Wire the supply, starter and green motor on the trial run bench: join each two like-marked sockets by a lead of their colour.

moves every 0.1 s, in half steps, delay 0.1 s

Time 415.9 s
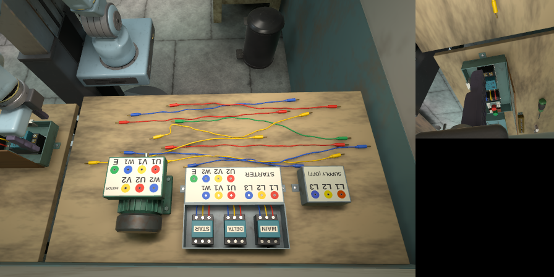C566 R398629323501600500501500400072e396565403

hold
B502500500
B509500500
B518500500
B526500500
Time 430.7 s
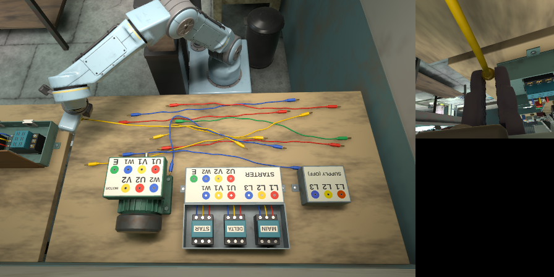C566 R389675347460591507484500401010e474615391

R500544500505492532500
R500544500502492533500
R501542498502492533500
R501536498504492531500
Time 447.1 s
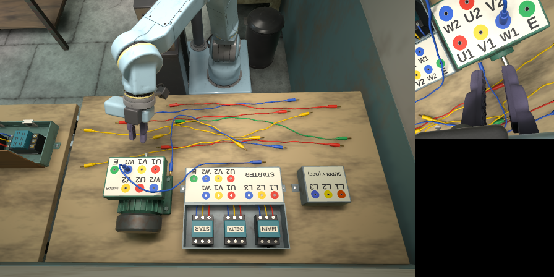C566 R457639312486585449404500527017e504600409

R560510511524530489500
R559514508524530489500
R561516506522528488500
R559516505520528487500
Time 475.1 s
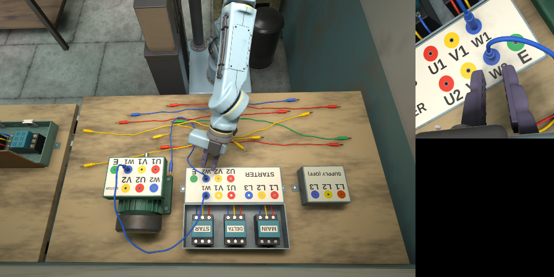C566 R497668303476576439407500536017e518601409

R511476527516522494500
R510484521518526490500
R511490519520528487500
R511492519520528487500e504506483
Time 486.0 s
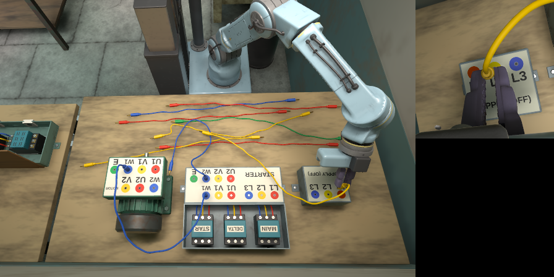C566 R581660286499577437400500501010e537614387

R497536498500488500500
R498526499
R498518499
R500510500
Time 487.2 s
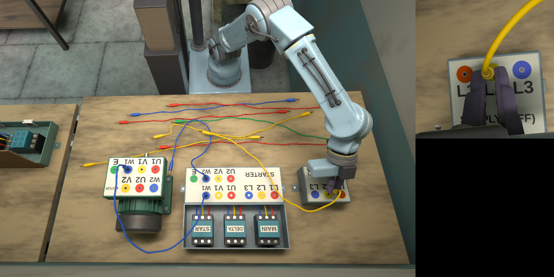C566 R580671286505577437400500491010e535614386

R500512500
R500512500
hold
R500506500
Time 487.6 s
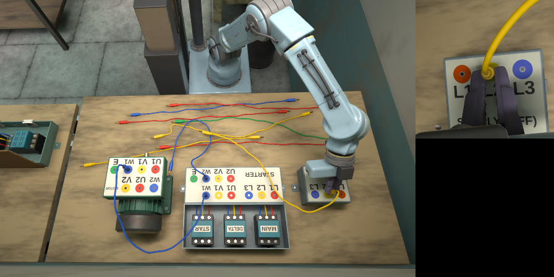C566 R580673286505577437400500491010e535615386

hold
R500504500
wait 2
R500508500
R500514500
R500522500
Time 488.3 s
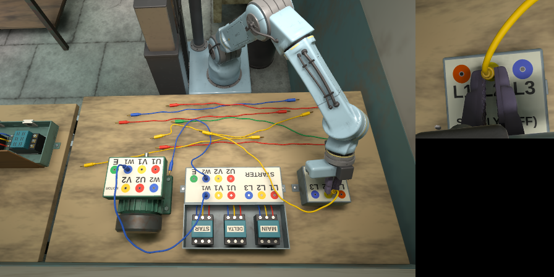C566 R580674286505577436400500491010e535615386

R500526500
R500528500
R500528500
hold
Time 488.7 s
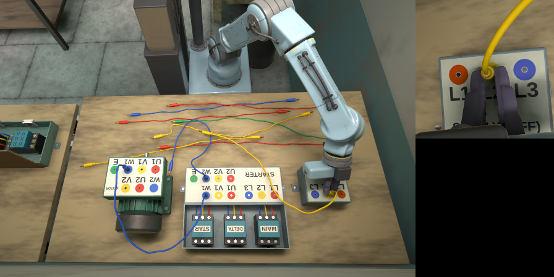C566 R580676286506576436400500491010e536615385

hold
R502516501
R502510501
R502504501
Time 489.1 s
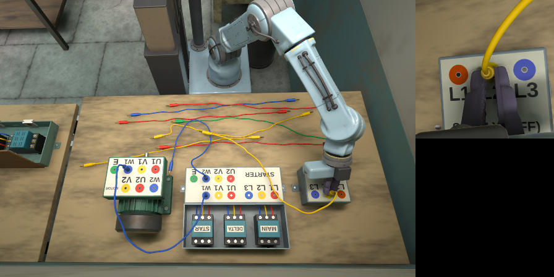C566 R580676286506576436400500491010e536615386

R500498500
hold
R501496503
hold
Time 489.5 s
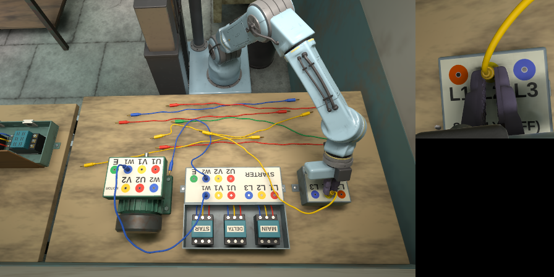C566 R580676286505578437400500491010e535615385

hold
R501496503500498500510
R501496503500498500507
hold
hold
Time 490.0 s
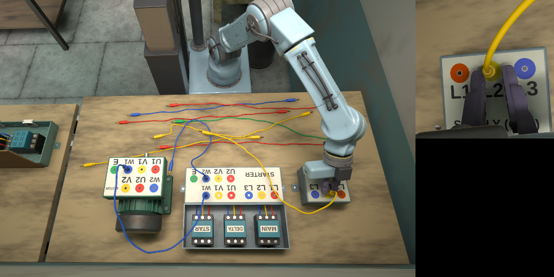C566 R580676286506577437400500490017e535615385

hold
R500498500
R501492506
R502482511
R500470522502500501500
R495462533504498501500
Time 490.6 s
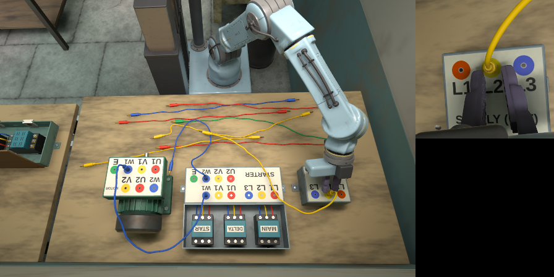C566 R580674288506577437400500491017e535614387

R486458543507494500500
R474460550513490502500
R460466553519484503500
R452476552523480505500
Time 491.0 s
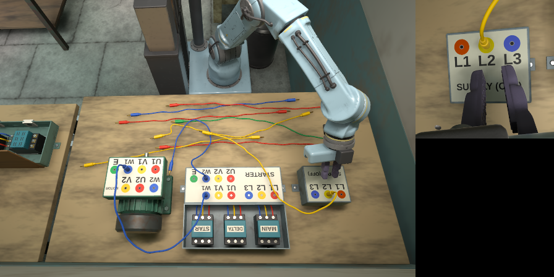C566 R577665297508581442401500486017e530608394

R444484549527478506500
R441492545529478507500
R438498543528478509500
R435502541527476510500e464494507
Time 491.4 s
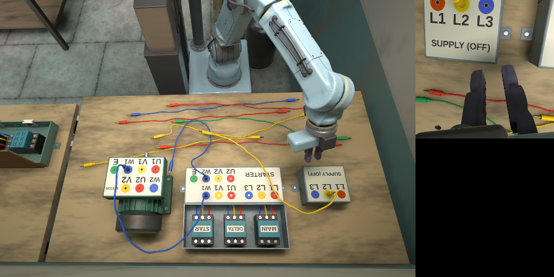C566 R565661307512591460404500471017e520604399

R431504539527476510500
R430506538526478512500
R433506537524478514500
R430510533526478515500
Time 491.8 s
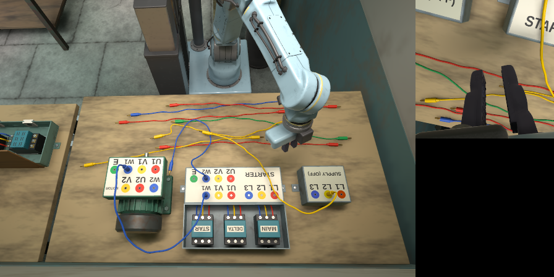C566 R551661316510598480411500454017e514603401

R429512532526478515500
R430512533523478515500
R432514534521476519500
R431516531521476519500
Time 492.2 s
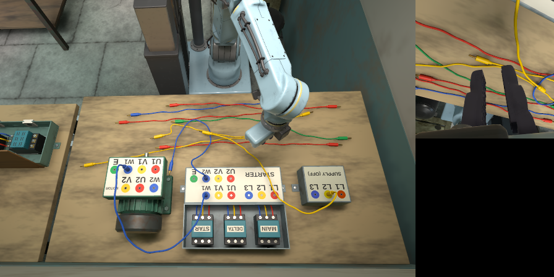C566 R536664324501600499420500440017e511603401

R433518533521478519500
R433518533520478520500
R436520532519478522500
R437526530519478522500
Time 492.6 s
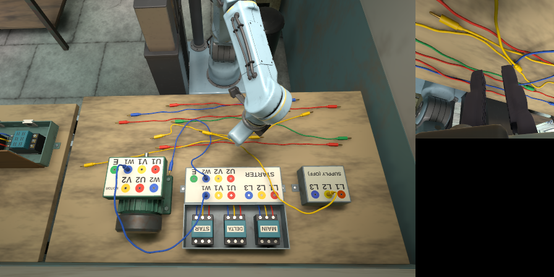C566 R521667331485598513432500427017e509603402

R439530531518476524500e490500501
R442530529516476523500
R447530525515478524500
R457532522513478523500
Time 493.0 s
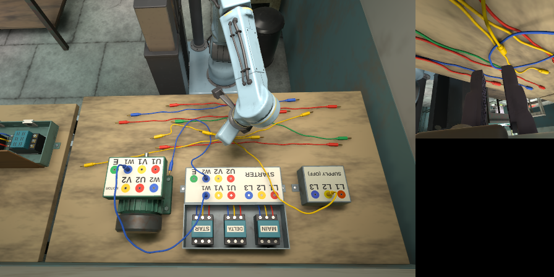C566 R507673338466592522446500416017e508602403

R466530519512478522500
R475524512508482520500
R485518509506488513500
R489512505503494509500
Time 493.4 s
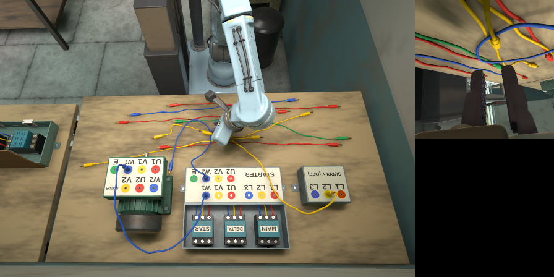C566 R499680342448582523460500408017e508603402

R495506504
hold
R500500500
hold
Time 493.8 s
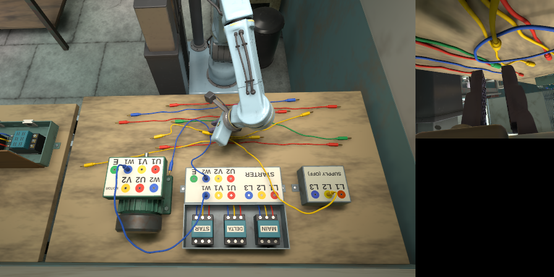C566 R498681343444580522462500407017e509603401

hold
R493508500499500497503
R487516498499502494500
R479524498497504493500
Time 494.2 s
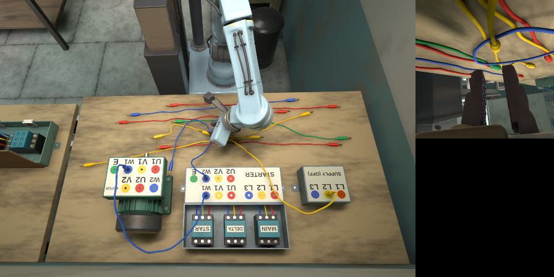C566 R497683342445580522462500407020e508603401

R478530497497504491500
R484528499497502493500
R494522501
R500516500498500499500
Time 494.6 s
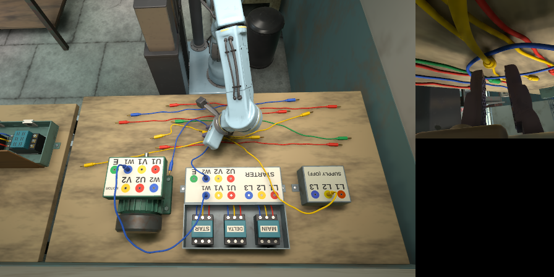C566 R493689342449583522460500408020e506604400

R501512498
R500506500
hold
hold
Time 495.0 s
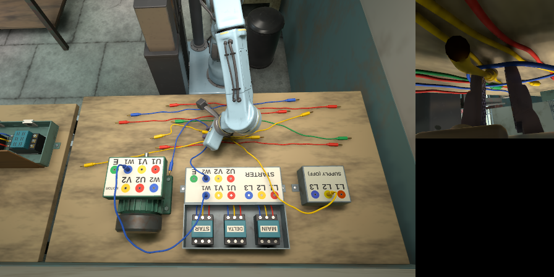C566 R493691342450584521460500408020e506604399

R500500500500500500480
hold
hold
hold
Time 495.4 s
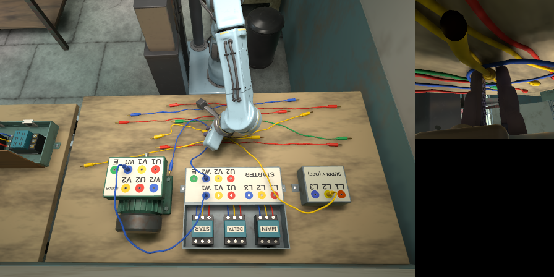C566 R493691342450584521460500408011e506604399

hold
hold
hold
hold
R500494500499502497500
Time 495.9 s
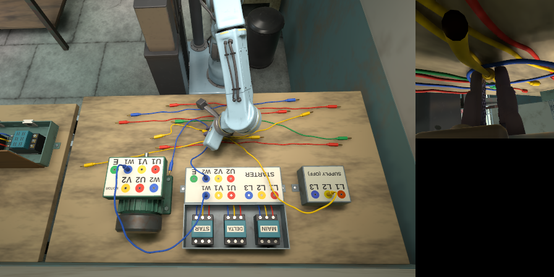C566 R493690342450584521460500408010e506604399

R501482498497504493500
R502460494493508488500
R505440489490514482500
R507424483488516478500
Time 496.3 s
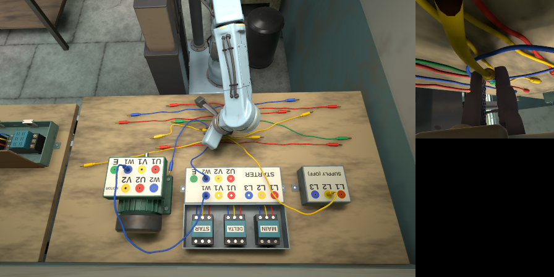C566 R493686341455587521457499410010e506603402

R509410475486518474500
R512408467484518473500
R515408459483518475500e486500503
R519416450482520476500
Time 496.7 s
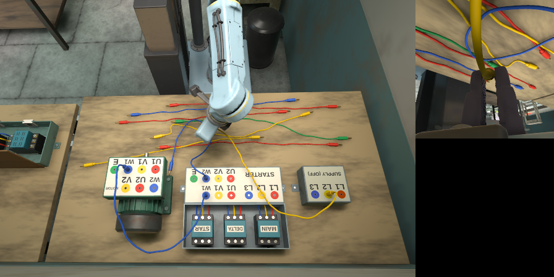C566 R496667336474595516446499416010e505601407

R521422439482520476500
R525432430482518476500
R527440422479518477500
R532450415478520479500
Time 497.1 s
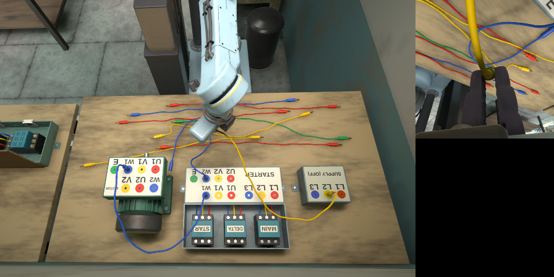C566 R500650323494600505434499425010e502603402

R537458412478520479500
R540468407477518477500
R544478407475518479500
R551494411476518482500
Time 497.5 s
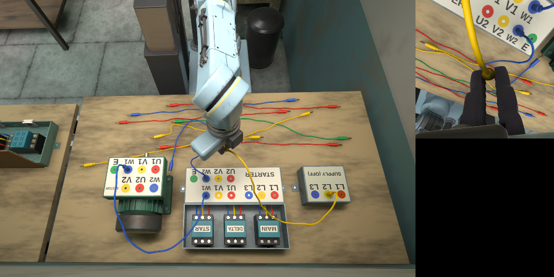C566 R508640304510599488424500435010e501609389

R558510419475520484500
R564530427473520482500e505506489
R566548443472518484500e503494507
R556560462474518485500
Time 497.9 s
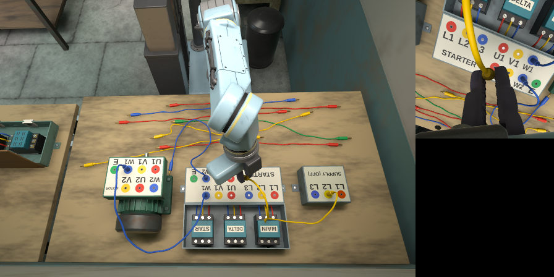C566 R520641287520593469416500446010e503614382

R549564480476516486500
R538568494476516489500
R529576507478516490500
R518572517479514491500
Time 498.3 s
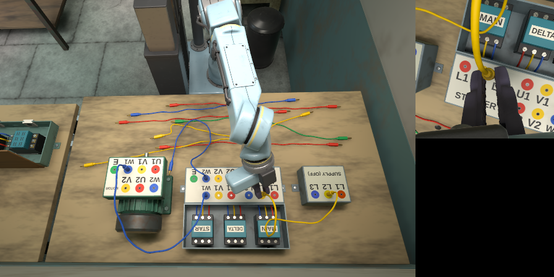C566 R531654281523583450410500457010e504610387

R510560518484510495500
R505546515491506496500
R503530509
R501520506
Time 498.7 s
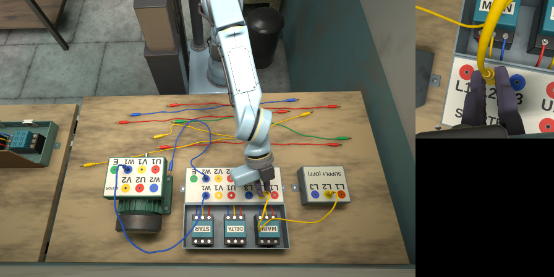C566 R533667285523575438406500465010e505607393

R501514503500500500500
hold
hold
hold
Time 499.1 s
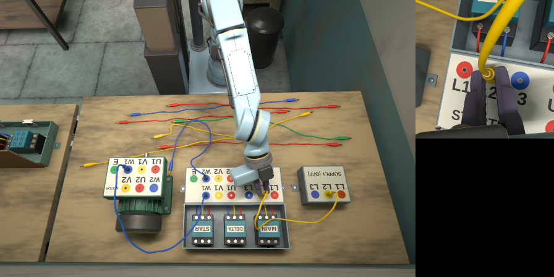C566 R533671285523575438406500465010e505607393

R501502503
R501506503
R502508501
R500510500
R500510500
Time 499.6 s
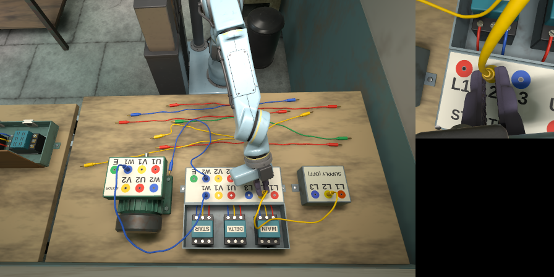C566 R534672286523575438406500465010e505607393

R500510500
hold
hold
hold
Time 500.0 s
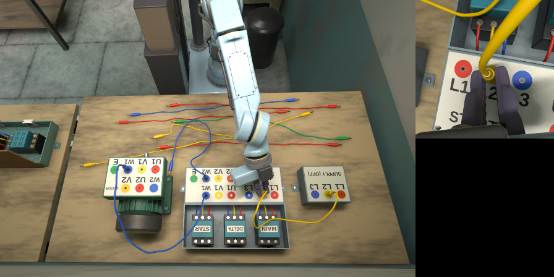C566 R534673286523575438406500465010e505607392

R500510500
R500516500
R500522500
R500524500
R500528500
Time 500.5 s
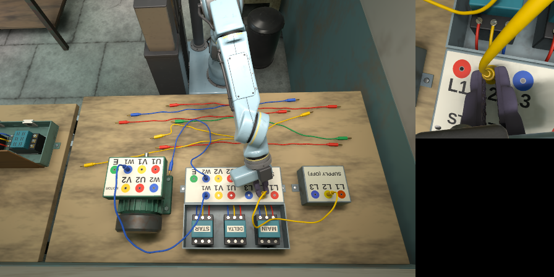C566 R534674286523574437406499465010e505607392

R500522500
R500524500
hold
hold
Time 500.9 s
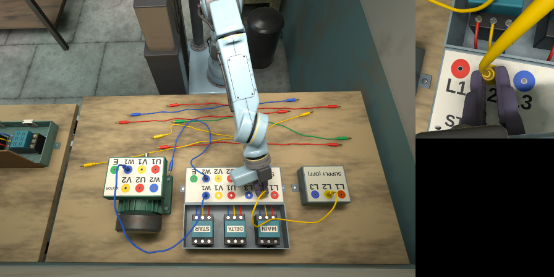C566 R534675286523573436406499465010e504608392

R500518500
R500510500
R500504500
R500498500
hold
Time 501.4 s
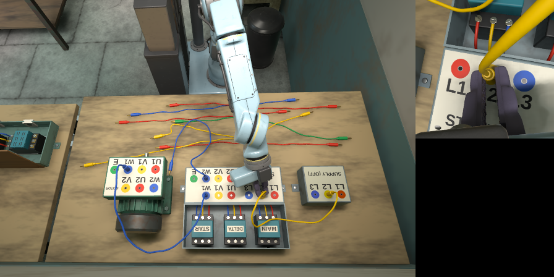C566 R534675286523574437406500465010e504608392

hold
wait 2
R500498500500500500510
R500498500500500500507
hold
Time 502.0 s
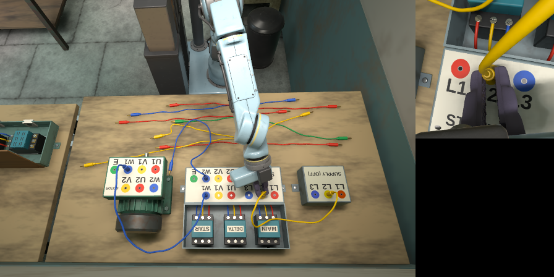C566 R534675285523575438406500465012e505608391

hold
R499500502
R501498503
R500490507
R498482513
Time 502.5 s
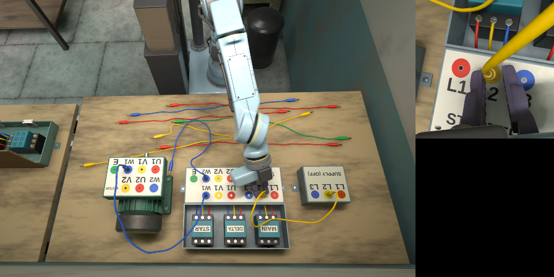C566 R534675286523575438406500465017e505608392

R495472523
R488466533503496502500
R484462542507490504500
R480466544511482505500
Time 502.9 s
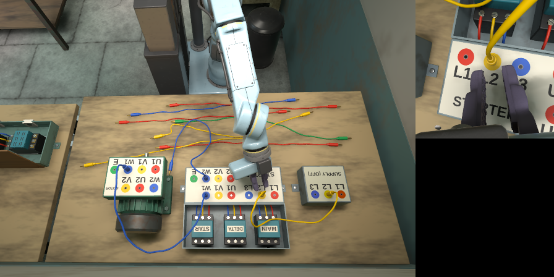C566 R533669291523576439407500464017e504605398

R479474543514476507500
R475480541516474508500
R476484540518472509500
R473486537519470510500
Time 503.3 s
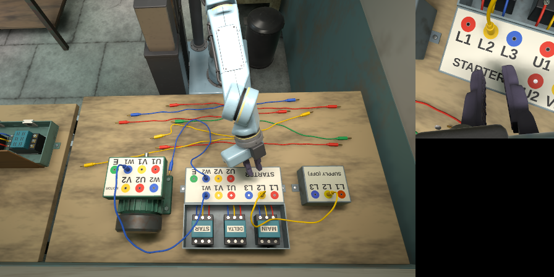C566 R528663300528582451414499450017e501602404

R471488536518470512500
R470490535517470514500
R469492532516470515500e482504498
R467496531515470514500
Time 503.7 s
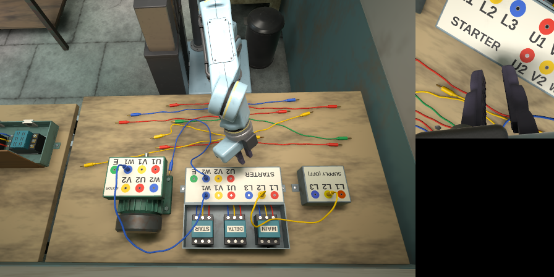C566 R522660309529590469427500431017e498602405

R463500531513470516500
R463500531512470518500
R462502528512470518500
R461504527512470518500
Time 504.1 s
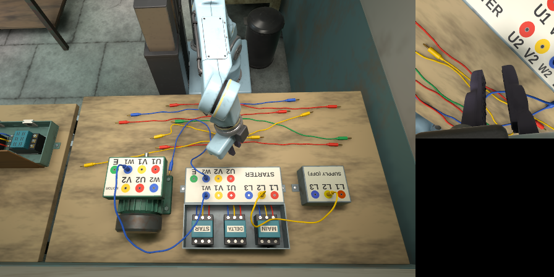C566 R514659315523596484445499416017e495603405

R460506524510470518500
R460506524508470520500
R459506523508472520500
R458508520506472520500
